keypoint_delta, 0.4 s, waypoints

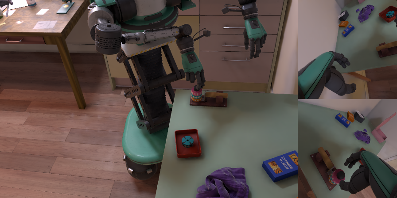R 114 883 1062, 1 100 0, 29 -1 -96, 44, tips 15 18 124, 23 76 126, 6 77 125, -10 41 65, -22 39 59. L 352 814 1157, 1 100 0, -19 0 98, 54, tips 15 -12 124, 24 -81 126, 7 -81 125, -10 -40 66, -22 -39 60. Base. Camera 993, -7 67 74, 99 10 0

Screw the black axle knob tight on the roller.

R460450500499500504501500496t499499500i500500500m501500500r500499501l500500499 L500499501501501495499501504t500501500i500500500m500501500r500500500l500500500
